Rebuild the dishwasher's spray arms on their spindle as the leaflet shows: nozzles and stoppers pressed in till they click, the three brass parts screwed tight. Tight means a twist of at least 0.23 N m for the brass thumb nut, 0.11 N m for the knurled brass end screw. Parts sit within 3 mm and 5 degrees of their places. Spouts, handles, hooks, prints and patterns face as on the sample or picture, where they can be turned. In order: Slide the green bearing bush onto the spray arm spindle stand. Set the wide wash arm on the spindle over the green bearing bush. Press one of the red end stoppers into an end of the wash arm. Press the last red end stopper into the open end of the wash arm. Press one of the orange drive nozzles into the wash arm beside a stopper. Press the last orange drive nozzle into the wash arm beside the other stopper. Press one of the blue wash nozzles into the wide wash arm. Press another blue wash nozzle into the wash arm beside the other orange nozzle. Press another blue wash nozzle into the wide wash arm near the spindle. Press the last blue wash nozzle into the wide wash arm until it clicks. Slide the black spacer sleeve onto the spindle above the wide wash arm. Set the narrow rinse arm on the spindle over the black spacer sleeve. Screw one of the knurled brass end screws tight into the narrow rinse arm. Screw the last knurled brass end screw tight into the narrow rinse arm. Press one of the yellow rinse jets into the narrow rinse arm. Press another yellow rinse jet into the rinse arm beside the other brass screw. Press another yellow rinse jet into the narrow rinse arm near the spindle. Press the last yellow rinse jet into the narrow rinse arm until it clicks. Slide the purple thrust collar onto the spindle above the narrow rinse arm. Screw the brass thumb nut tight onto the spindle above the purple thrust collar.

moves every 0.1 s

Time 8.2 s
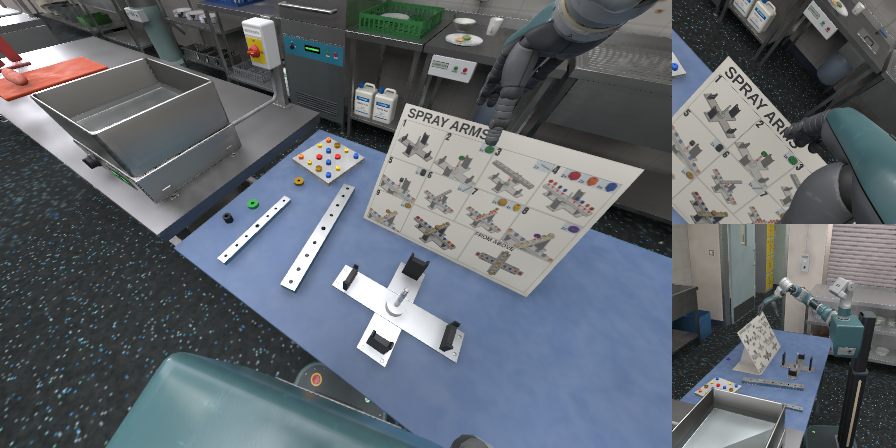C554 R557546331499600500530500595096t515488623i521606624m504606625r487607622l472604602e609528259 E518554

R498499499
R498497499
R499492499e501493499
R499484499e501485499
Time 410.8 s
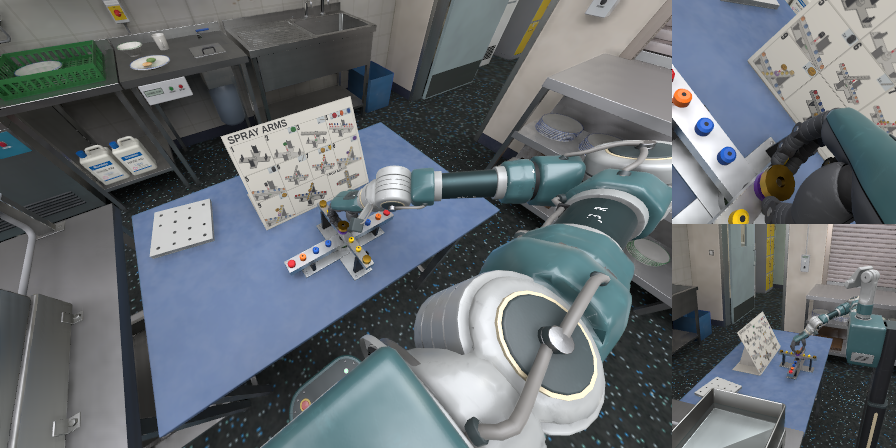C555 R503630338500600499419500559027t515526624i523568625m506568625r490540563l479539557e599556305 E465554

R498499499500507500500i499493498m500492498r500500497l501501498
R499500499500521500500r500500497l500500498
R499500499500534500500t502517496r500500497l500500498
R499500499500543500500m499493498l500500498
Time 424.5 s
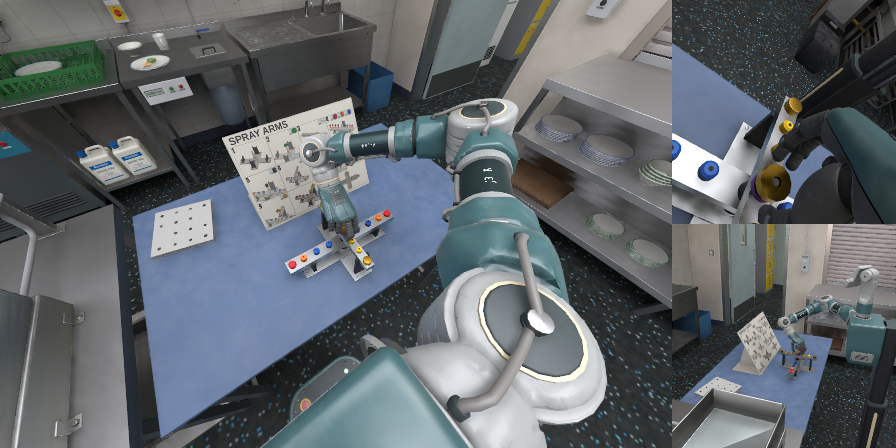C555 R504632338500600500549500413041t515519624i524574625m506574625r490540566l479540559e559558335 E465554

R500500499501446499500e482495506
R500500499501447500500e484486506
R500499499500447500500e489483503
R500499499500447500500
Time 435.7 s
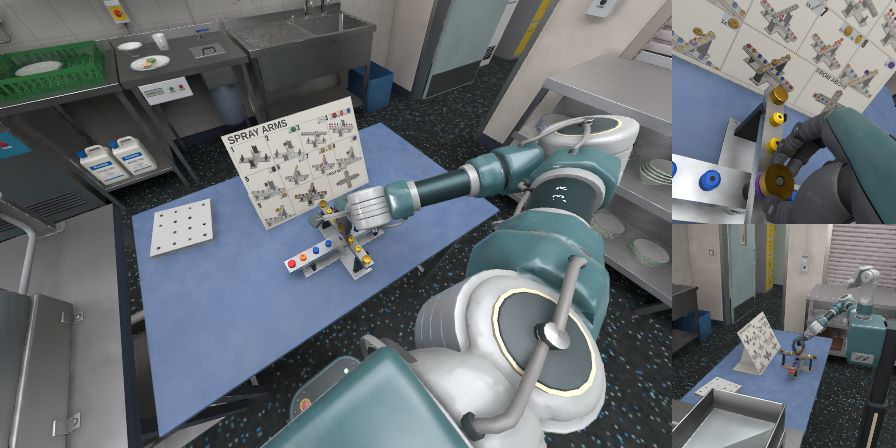C555 R503631338498600500483500598025t515528623i523567625m505567624r490541558l478541553e589555317 E465554

R498500500500554500500
R498500499500555499500e450509534
R499500499500555499500r500501499
R499500499500554499500
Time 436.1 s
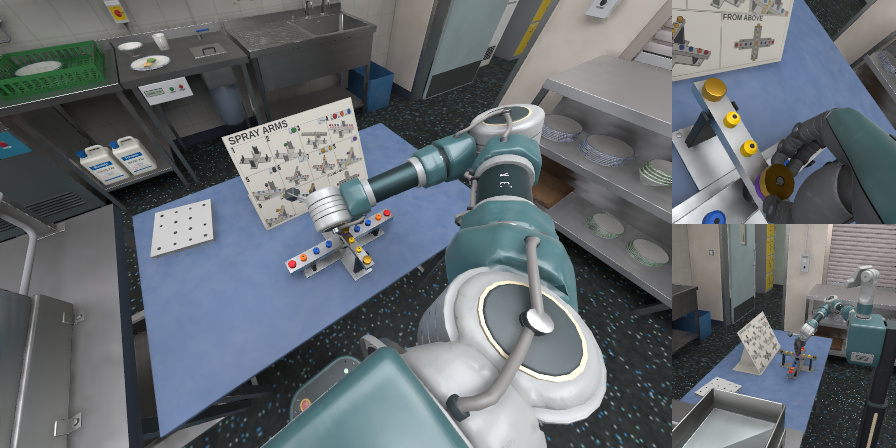C555 R504632339498600500556501583025t515527623i523567625m505567624r490542557l478541551e569558331 E465554

R499500499500554499500e463503516
R499500499500554499500r500502499e464489514
R499499499500555499500e469478512
R499499499500555500500e480485507
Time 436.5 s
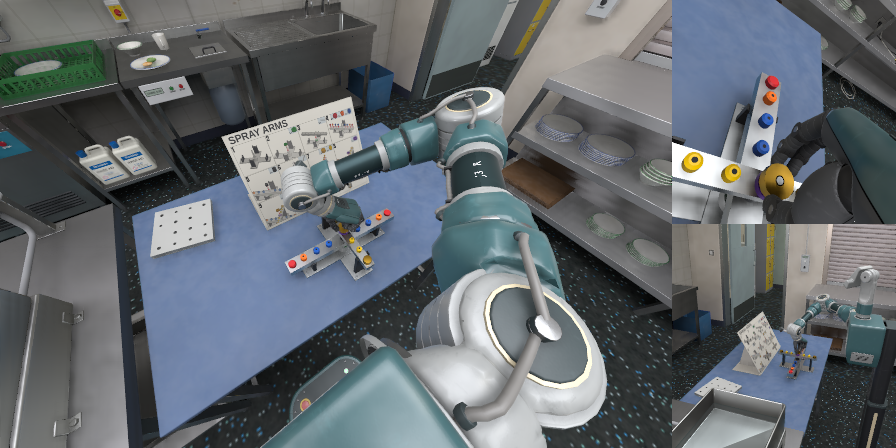C555 R504632339500600501598500521025t515528623i524568625m505567624r490543556l478541551e555555336 E465554

R500499499500555500500
R500499499500554500500
R500500498500554500500
R500500498500554500500i498486496m500488495e511503497
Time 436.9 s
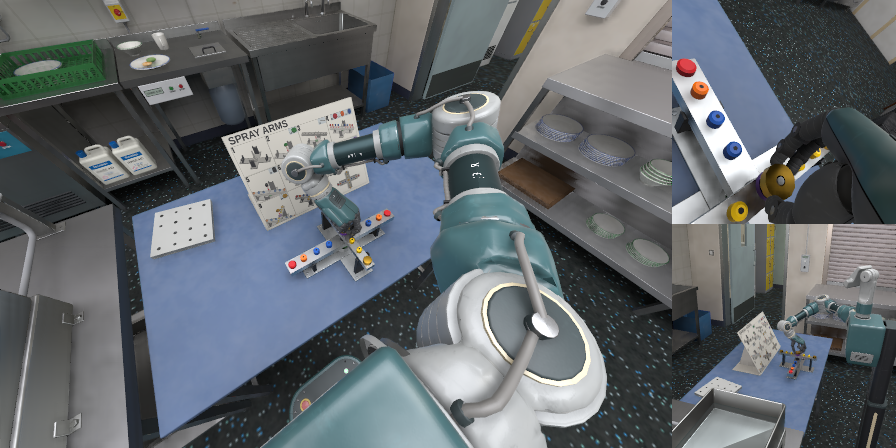C555 R504632339501600501589500455025t513528623i524567625m506568625r490543556l478541551e554556336 E465554

R500500497500553500500
R499499496500553501500t508527490i497489496m500486494
R498500496500554501500
R497500496500554501500t512527491
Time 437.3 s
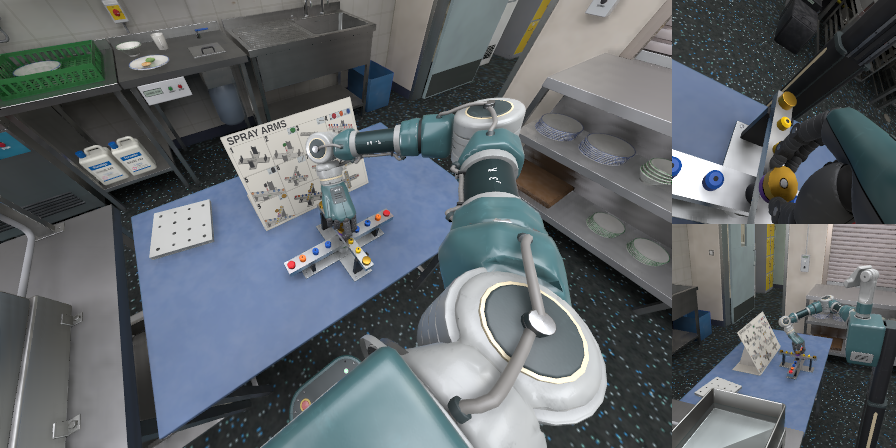C555 R505632338502600500525499403023t509528623i524563624m507569624r490543556l478541551e561557333 E465554

R496499496500548501500
R495499497500538501500t515527490i498493498m498484494
R494499498501524501500
R494499498501511501500t518528490m498483494
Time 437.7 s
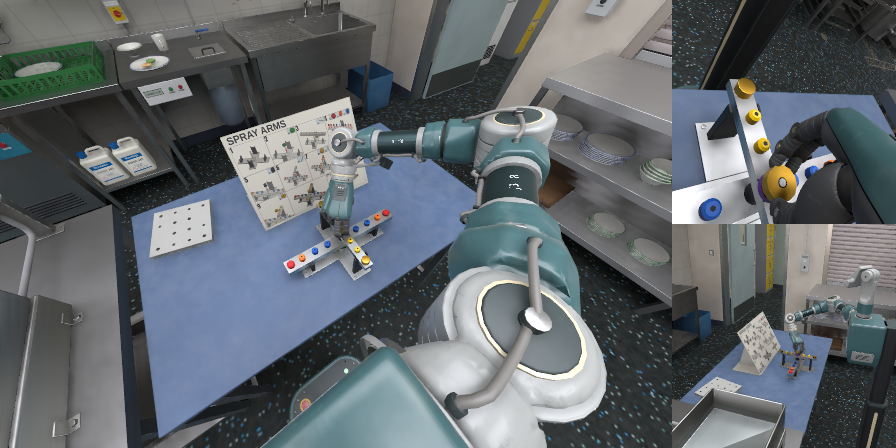C555 R504632338501600499481499402024t508528623i525565624m507568624r490543556l478541551e571558329 E465554

Rt518528490i496490497m499485495
Ri497487496m499490496
hold
R501500498500505500500
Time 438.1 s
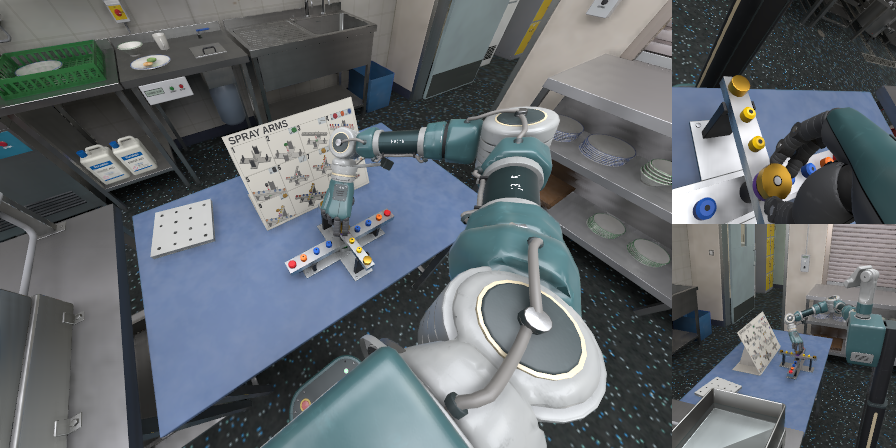C555 R504632338501600499479500402024t513527624i525567625m506566624r490543556l478541551e572558328 E465554

R501500497500512500500
R501500497500518500500
R502500497500520500500
R502500496501519500500t517528489
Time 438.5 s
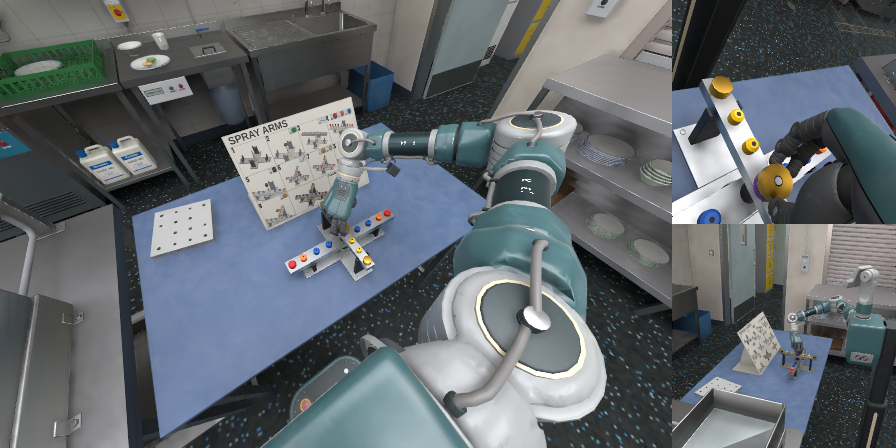C555 R504632338501600499457499410023t509528623i525566625m505566624r490543556l478541551e577558326 E465554

R502500496501518500500
R502500496500516500500t520528489i495487495
R501500497500514500500
R500500497500509500500t510528489m501488496
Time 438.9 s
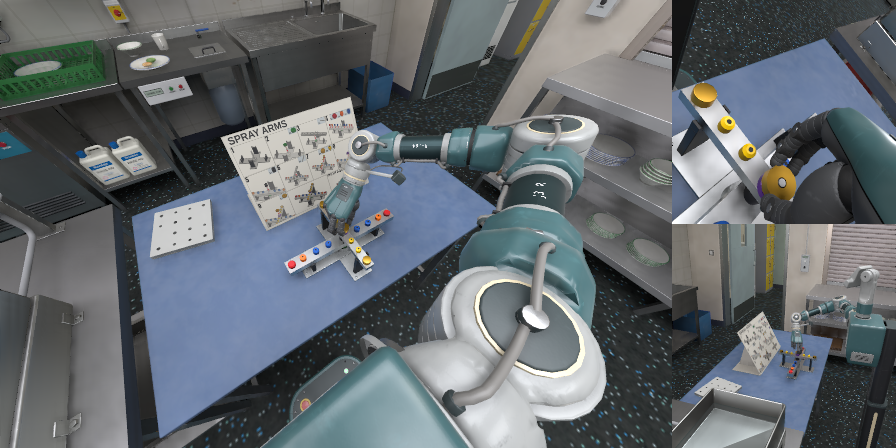C555 R504632338501600499441500419024t517527624i524566624m505568624r490543556l478541551e582558322 E465554

hold
R498499499501502500500t500521492i498489497m501486495
R498499500t496519493
hold
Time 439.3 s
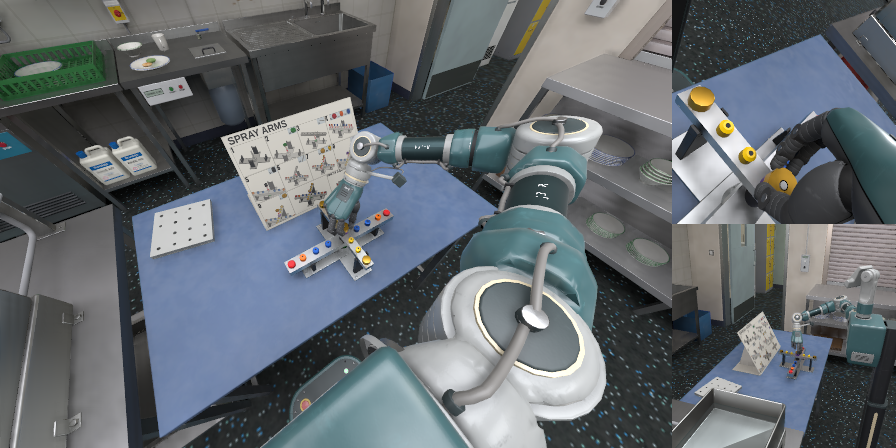C555 R504632338501600499438500422017t526533622i523563624m505567624r490543556l478541551e582558322 E465554

R499499500501503500500t494520493
R499499500501507500500
R498499500501510500500t493520493i498491497
R498500500500511500500
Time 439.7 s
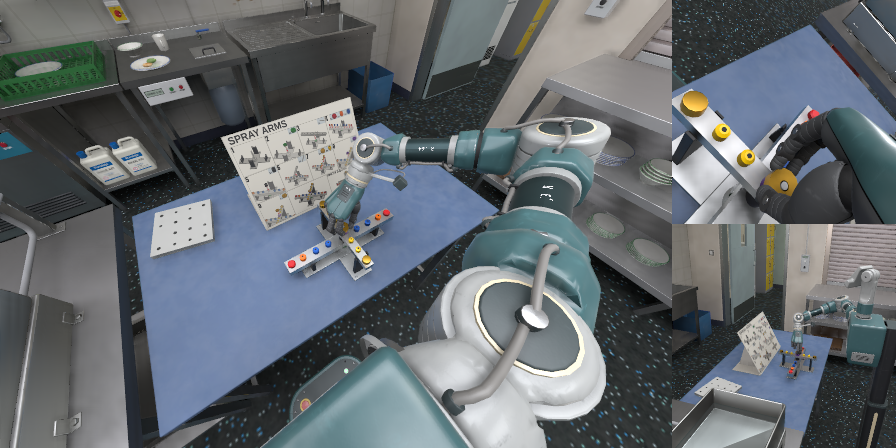C555 R505632338501600499430500428018t524532623i523563624m505567624r490543556l478541551e584558321 E465554

R498500501500510500500t493520492i498492497
R497499501501510500500
R497500501501509501500t494520492i499493497
R497500502501508501500
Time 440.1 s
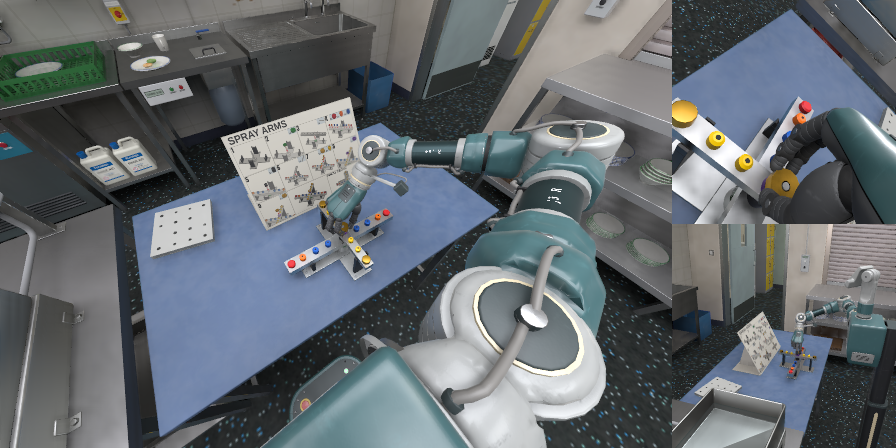C555 R504632337500600498421499438020t520530623i524562624m505568624r490543556l478541551e587558319 E465554

Rt495523492m501485494
R497499502501502500500
hold
hold
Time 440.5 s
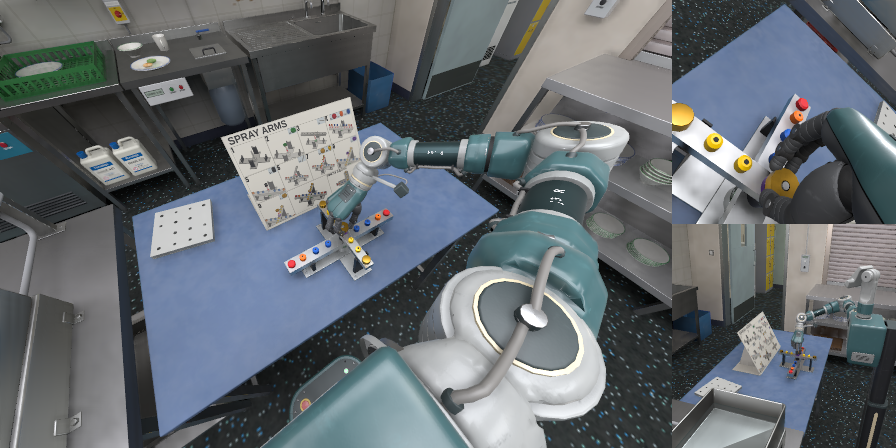C555 R505632337501600498420500440020t520530623i524562623m506568624r490543556l478541551e588557318 E465554

R497500502501504500500t494523491i498494498
R497500502501509500500
R497500502501511501500
R497500503501511501500
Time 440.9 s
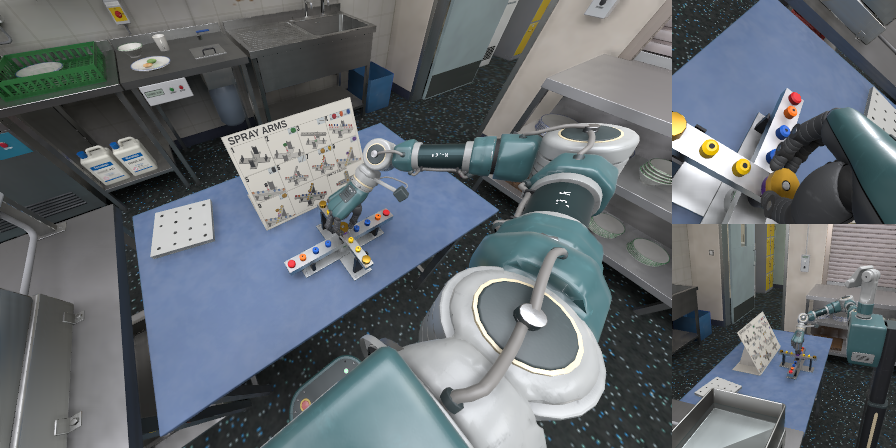C555 R504632337500600498413499450021t518530623i523562624m507569624r490543556l478541551e589557316 E465554

R497500503501510500500
R496500503501509500500
R496500504501508500500
R497500504501507500500
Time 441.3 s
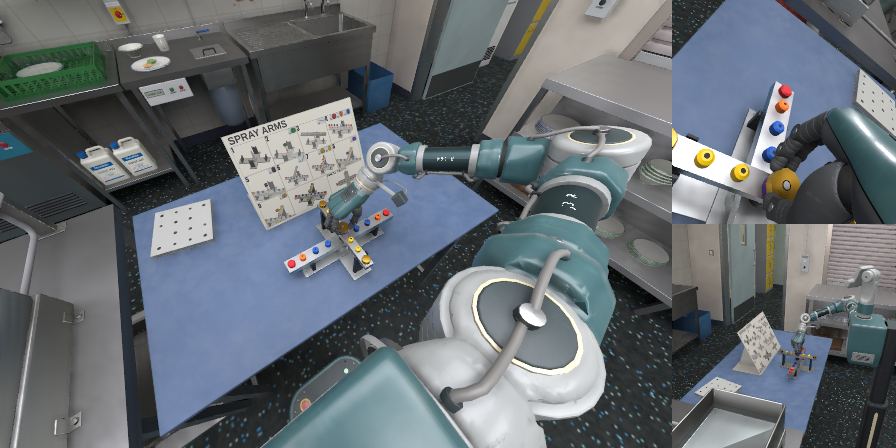C555 R504632337501600498408500461021t515529623i523562623m508569624r490543556l478541551e591557314 E465554

hold
Ri499495499
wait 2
R495499505t500513496i499498499m499491497
Rt499500500i500500499m500499500
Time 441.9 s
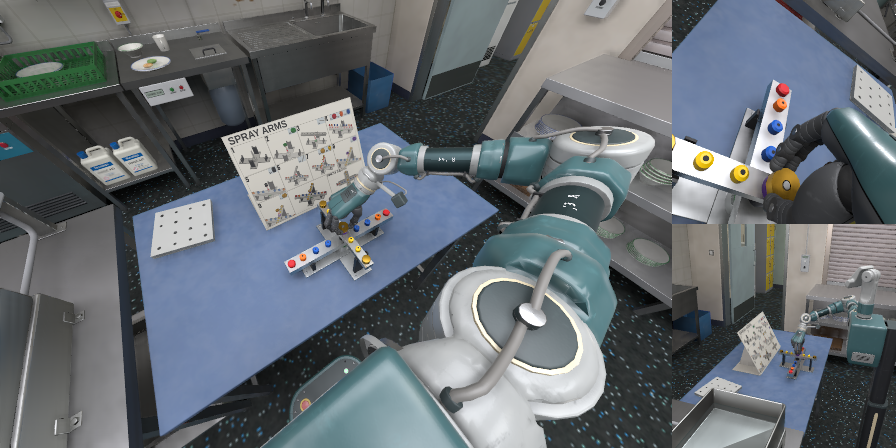C555 R504632338501600498407500463023t515528624i523562624m508569624r490543556l478541551e592557314 E465554

R495499505t500499500i500501500m500501500
Rt499499500i500501500m500502500
Rt499500499i500501500m500503500
Rt499500499i499502500m500503500
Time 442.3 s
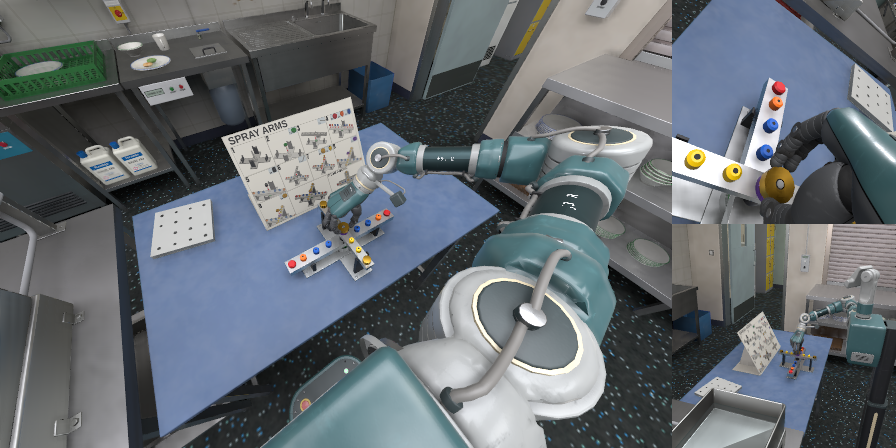C555 R504632338501600498407500463029t516524624i524565624m508571625r490543556l478541551e592557314 E465554

Rt498493500i499508501m499507501r500498504l500499501
Rt498492501i499510501m499504501r500499503l501498505
Ri500510501r500498507l500499504
Rt500498500i500504500m499499500r500499504l500499503
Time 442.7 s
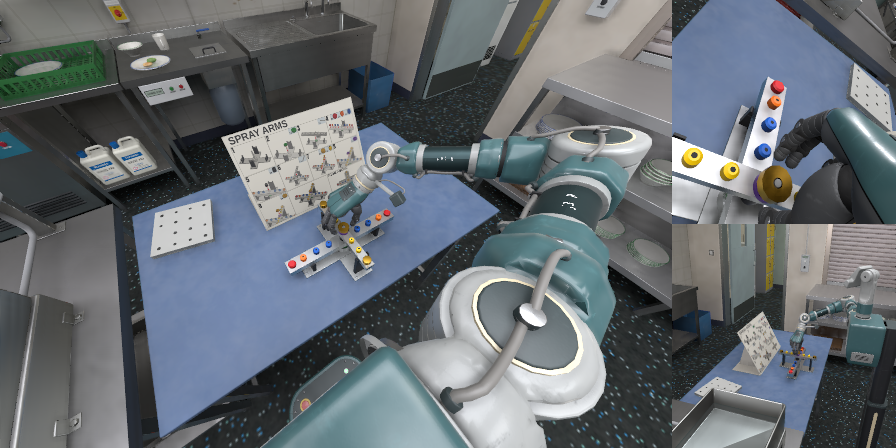C555 R504632338500600499407500463045t514517625i523577625m507576625r490541561l478540555e592557314 E465554

Rt501501500i501500500r499500504l500500502
Rr500500502
R499500498500498500500t501502500i500498500m500499500r500499504l501500504
R499500498500489500500t500505500m500498500r500499502l501499503
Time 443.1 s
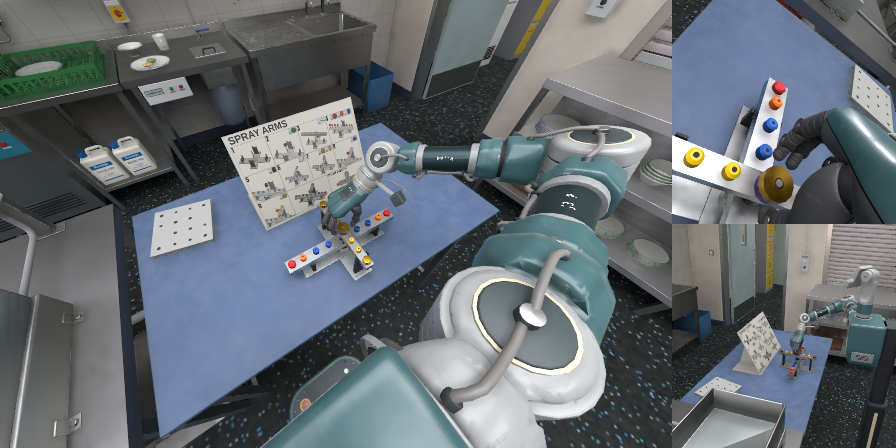C555 R504632338500600499408500461042t515519624i524575625m506575625r490540565l479539558e592557314 E465554

R499500499500477500500t500501500m500499500r500499502
R499499499500467500500
R499499499500462500500e476501521
R500500498500460500500
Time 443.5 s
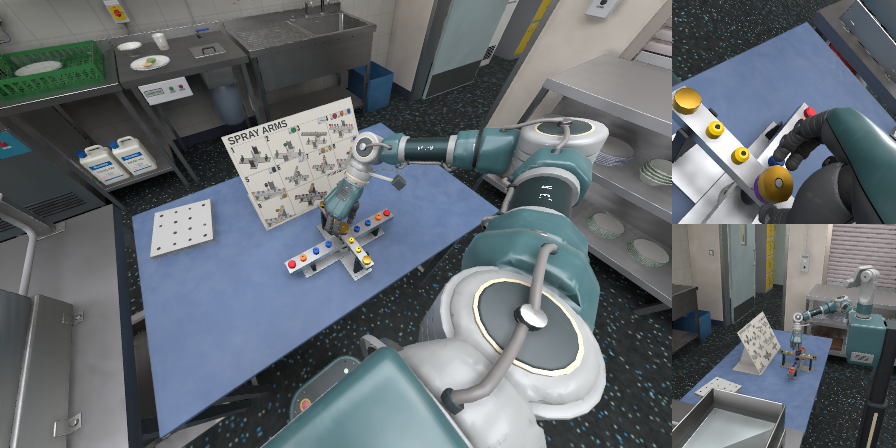C555 R504632338500600499436500423040t515519624i524575625m506574625r490540566l479539560e584558321 E465554

R500499498500461500500
R500500498500467500500
R500500499500476500500t500502500i500498500m500497500
Rt500508500i500492500m500495500
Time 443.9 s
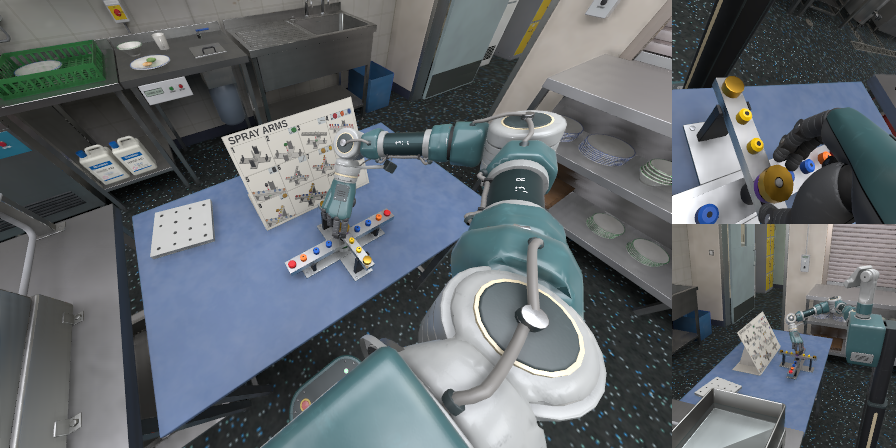C555 R504632338500600499471499404039t515520624i523574625m506574625r490540566l479539560e575559327 E465554

Rt500510500i500490500m500495500
R500499498501502500500t500504500i500496500m500495500
R500499498501503500500t500499500i500499500m500495500
R499500498500503500500t501507498i500497499m500498499r500500499
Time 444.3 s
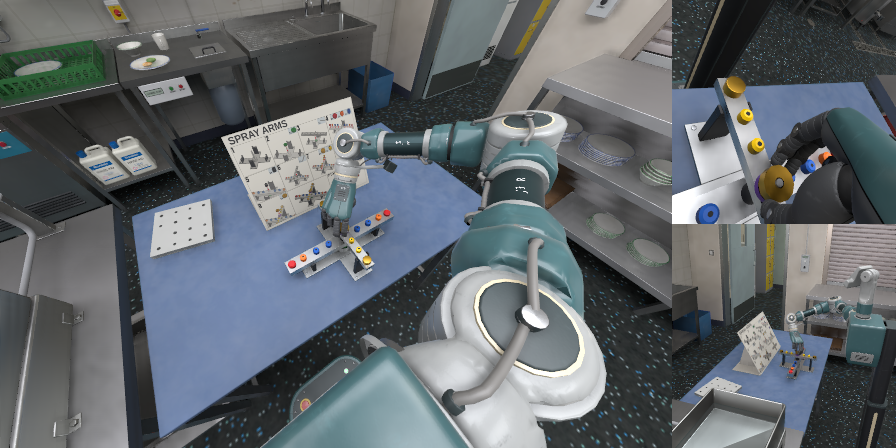C555 R504632338500600500471500404029t514523625i524568625m506567626r490540566l479539560e575559327 E465554

R499500499500505500500t502519495i499491498m500494497r500500497l500501498
R500499499500515500500t503525493i499489497m499492496l501500497
R500499498500527500500t502522493r500500497l501500497
R499499498500530500500t504523493i498488497m499490496r500500497l501500497
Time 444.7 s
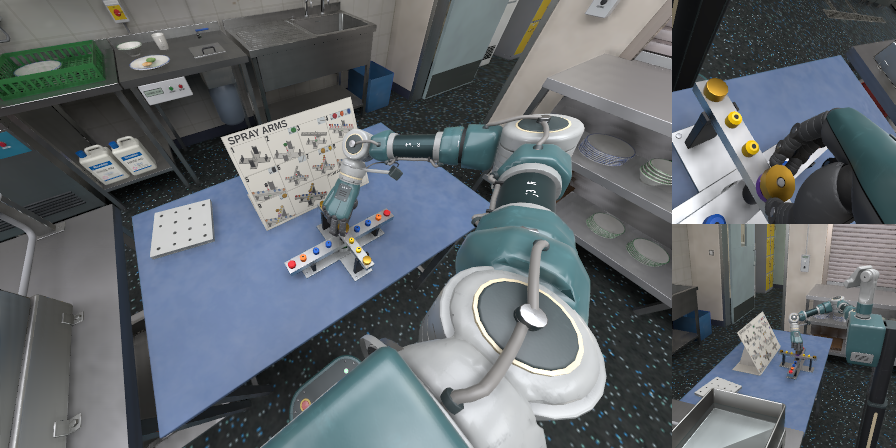C555 R504632338501600499448500415025t511527624i525566625m506568625r490540563l479539557e579559324 E465554

R499499498500527500500t507526491i497488496m500487495r500500497
R498499498500522500500t510528490i497487496m500486495r500500497l500500498
R498499498501519500500t513530489i496486495m500486494r500500497l500500498
R500499497500517500500m499488495l500500498
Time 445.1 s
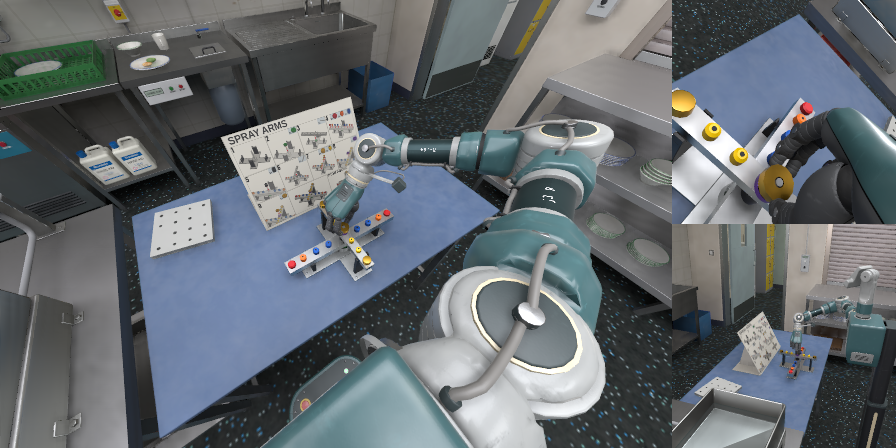C555 R504632338501600499425500434022t508528623i524565625m506565624r490540559l479539554e585558319 E465554

R501499496500517500500t514528490m499490496r500501498l500501498
R501499496500516500500t515526491i498487496m499491497
R501499496501515500500t517524492i498488497m500492497r500501498l500501499
R501499496500513500500t518523493i498489497r499501499l500501499
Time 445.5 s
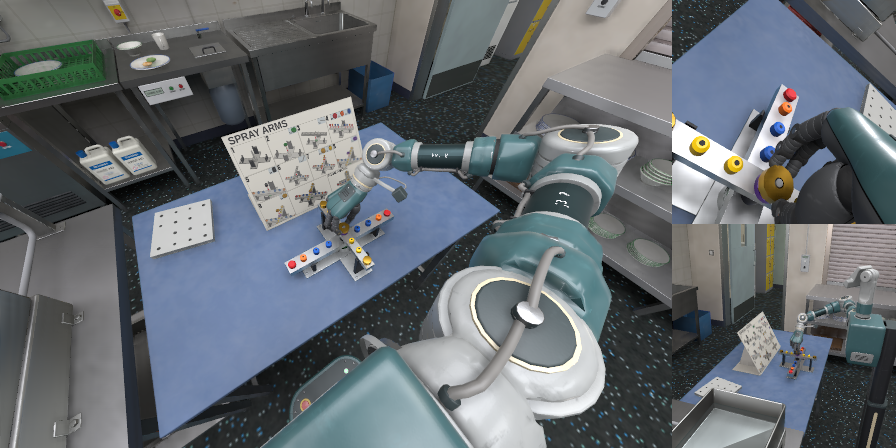C555 R504632338500600500412500452021t506528623i525564625m506565624r491541557l479540552e590557315 E465554

R501499496500510500500t519521494i497490497m500493498
R501499496500506500500t519519495i497491497m499494498r499501499l500501499
Rt518517495i497492497m499494498r500502499
Rt517516496i497493498m499495498
Rt517515497
Rt513512498i498494499m500496499
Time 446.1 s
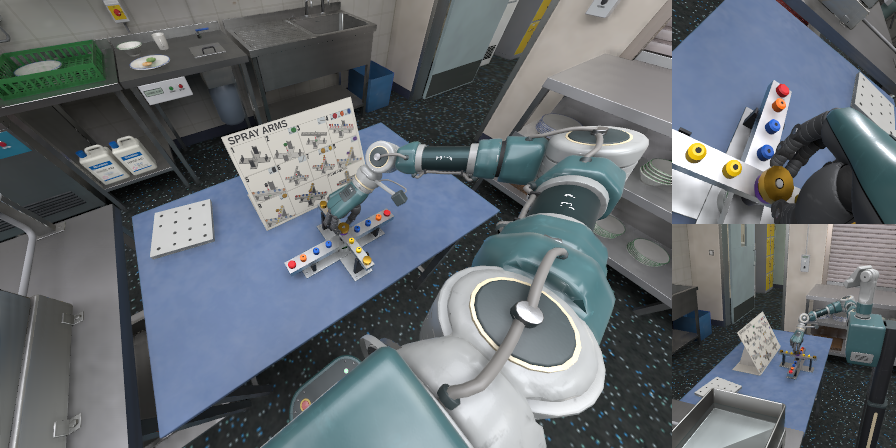C555 R504632338499600499409499458023t506528623i524565625m506566625r490543556l478542551e592557314 E465554

R500499497t505504500i500498500m500499500
R500498499t500500499i501500500m500501500
Rt500499500i500501500m500501500
Rt501499500i500502500m500502500
Rt501498500i500502499m500502500
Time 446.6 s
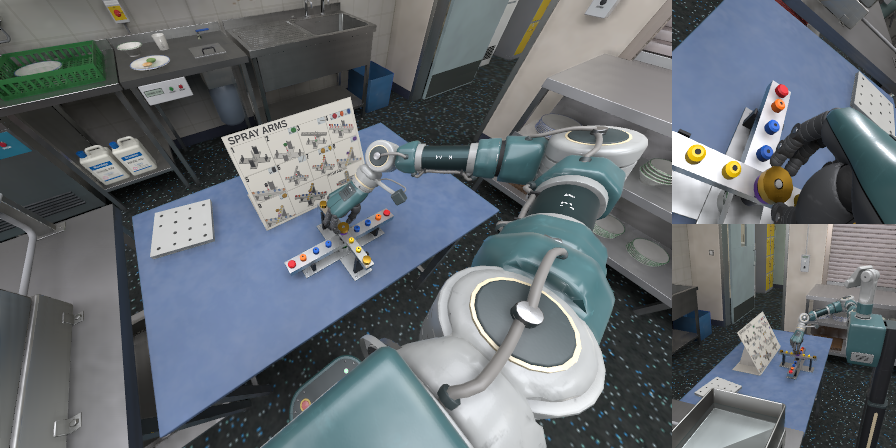C555 R504632338500600499409499458028t505525623i524567626m506568625r490543556l478542551e591557314 E465554

Rt503494500i500506499m500506500r500499501l500499501
Rt506491501i500508500m500507500r500500503
Rt507494501r500499504l501498505
Rr500497505l501499504
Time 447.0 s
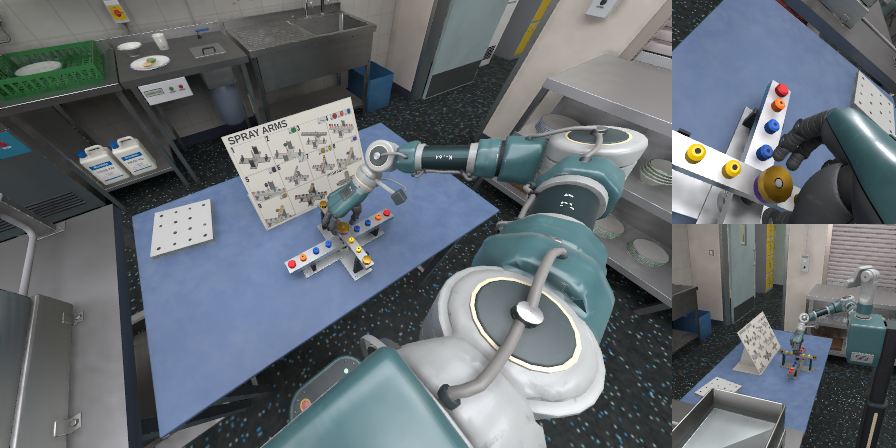C555 R504632338500600499409500458043t512518624i524575625m506575625r490542560l478540554e591557314 E465554

Rt504500500m501501500r500498506
Rl500500504
Rr500501503
R500500498500498500500r500500502l500499503
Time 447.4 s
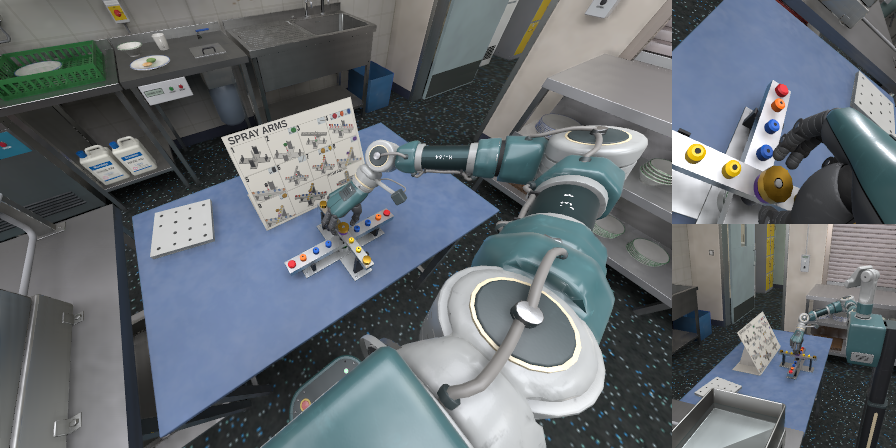C555 R504632338500600499409500458043t514518624i524575625m507575625r490540565l478539558e591557314 E465554

R500500498500489500500t501505500i499497500m500498500r500500501
R499500499500478500500t501501500i500499500m500499500r500500501e485500515
R499499499500468500500t501506500i499497500m500497500r500500499l501500500
R499499499500462499500t500499500i500501500m500501500r500500501
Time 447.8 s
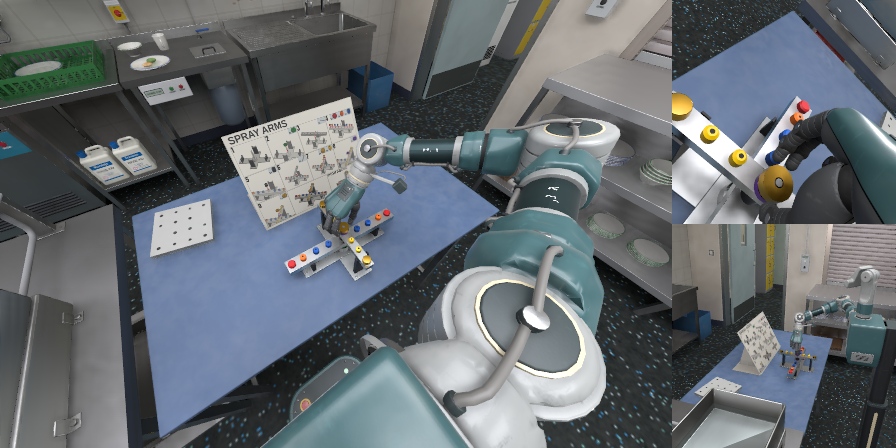C555 R504632338500600499429499430037t515522624i523573625m507573625r490540565l479539559e586557319 E465554

R499500498500459499500m500501500
R499500498500460500500r500500501
R500500498500467500500
R501500499500477500500t500502500i500497500m500498500
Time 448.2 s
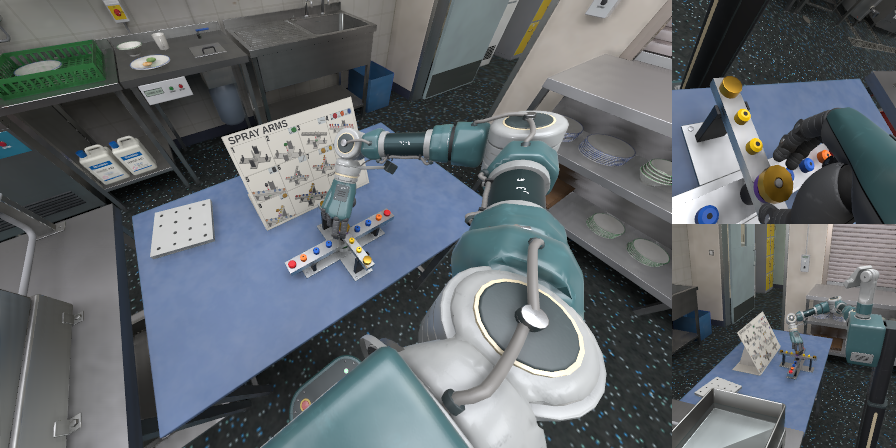C555 R504632338500600499473499404040t515520624i524575625m507575625r490540566l479539559e575559327 E465554

R500499499500489500500t500508500i500491500m500492500
Rt500503500i500499500m500499500
R500499499501502499500t501513498i499494499m499494499r500500498l500501499
Rt502524493i499491497m499491496r500500497l500500498
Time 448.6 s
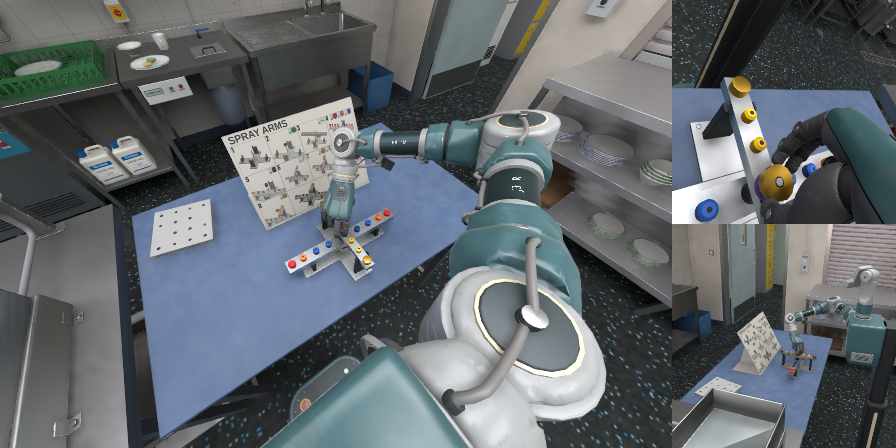C555 R504632338501600500478500403028t515526624i523569625m506569625r490540565l479539559e573559328 E465554

R500500498500503500500t503532489i498485496m499486495r500500497l500500497
R499499497500505500500t503529489r500500497l501500497
R499499497500516500500t503531488i498485495m500487495r500500497
R499499497500527500500m500486495r500500497l501501498e520495488
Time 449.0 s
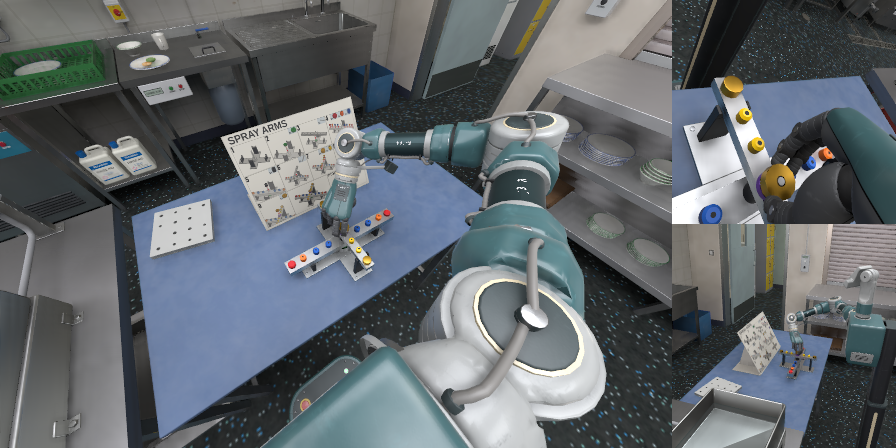C555 R504632338501600499463500407025t513528624i523567624m506568624r490540562l479539555e575559327 E465554

R499499497500531501500r500500497l500500498
R498499498500528501500t509531488i498486496r500500497l500500498
R497499499500523500500
R497499499500520500500t515531488i498489497m499484494r500501498l500501498
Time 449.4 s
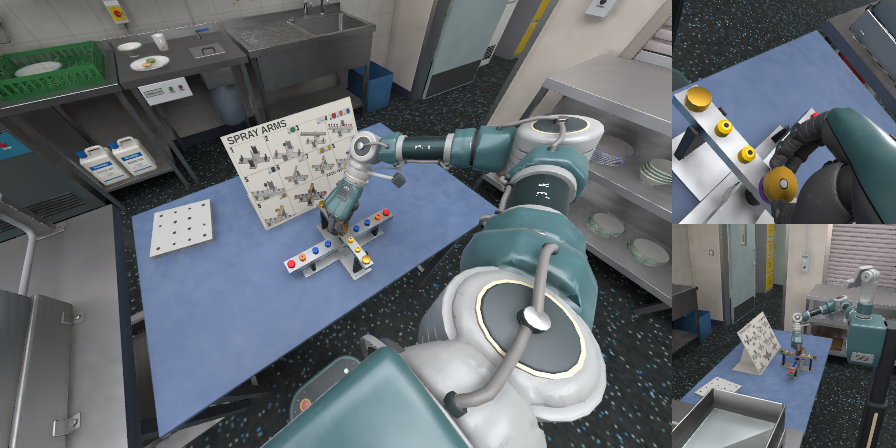C555 R504632338501600499433500426023t506528623i525564624m507569624r491540559l479540553e582557322 E465554

R497499499501519500500
R497499499501518501500t518530489r499501498
R498499498500518501500t518528489m499486495r499501499l500501499
R500499496500518500500t517527490m499491496
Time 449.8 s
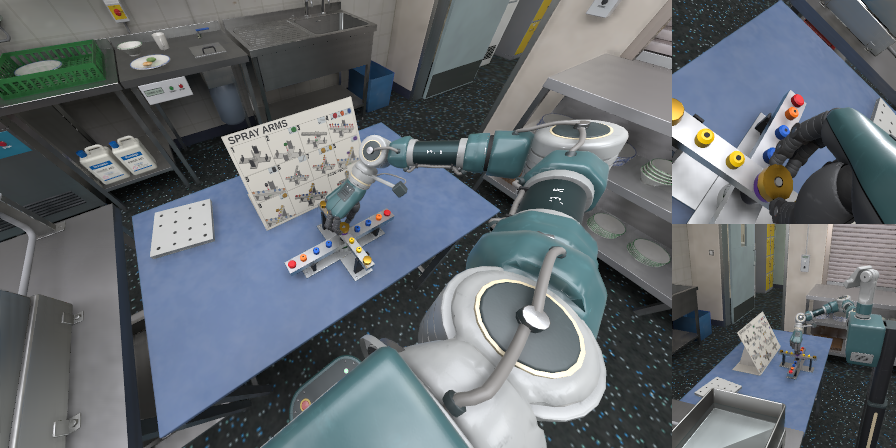C555 R504632338500600499419500441022t508528623i525565625m507565624r490541557l479541552e588557317 E465554

R501499495500517500500t517526491i497489497m499492497r500502499l500501499
R501499495500516500500t518524492i497490497m499493498
R501499495500515500500t520524492
R500499495500513500500t520523492
